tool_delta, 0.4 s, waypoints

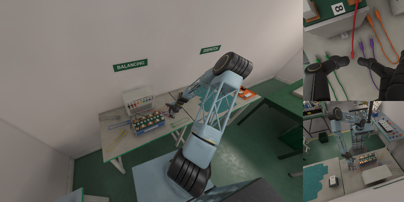R 201 886 685, -32 95 6, -3 -7 100, 19, tips 0 -22 158, 30 125 157, 0 20 160, -30 124 157. Camera 953, 0 71 71, 100 0 0

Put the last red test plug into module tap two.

R494498551501499498499t500500500i500500500m500500500r500500500
